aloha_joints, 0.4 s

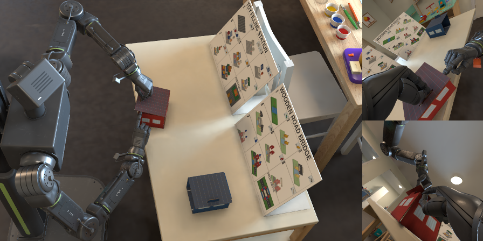R joints 21 11 -61 90 -21 25 47, 389 192 39, 22 92 -32, 8 32 95, 0, tips 27 65 79, 24 93 102, 5 34 54, -8 32 49, -18 32 46. L joints 103 91 -106 140 70 -57 35, 386 273 113, -5 -2 -100, -94 34 4, 0, tips 10 -39 101, 19 -42 105, 3 -43 105, -11 -42 102, -23 -44 91. Torso joints 600. Base. Camera 437 -871 1680, 6 55 -83, 100 0 7
[1.792, 1.596, -1.855, 2.440, 1.218, -1.000, 0.609, 0.00, 0.010, -0.039, 0.101, 0.019, -0.042, 0.105, 0.003, -0.043, 0.105, -0.011, -0.042, 0.102, -0.023, -0.044, 0.091, 0.362, 0.200, -1.057, 1.569, -0.358, 0.433, 0.819, 0.00, 0.027, 0.065, 0.079, 0.024, 0.093, 0.102, 0.005, 0.034, 0.054, -0.008, 0.032, 0.049, -0.018, 0.032, 0.046, 0.600, 0.000, 0.000, 0.000]

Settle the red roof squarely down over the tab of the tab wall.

[1.792, 1.596, -1.855, 2.439, 1.218, -0.999, 0.608, 0.00, 0.010, -0.039, 0.101, 0.019, -0.042, 0.105, 0.003, -0.042, 0.105, -0.011, -0.042, 0.102, -0.023, -0.044, 0.091, 0.370, 0.177, -1.062, 1.551, -0.360, 0.427, 0.817, 0.00, 0.027, 0.065, 0.079, 0.024, 0.093, 0.102, 0.005, 0.034, 0.054, -0.008, 0.032, 0.049, -0.018, 0.032, 0.046, 0.600, 0.000, 0.000, 0.000]
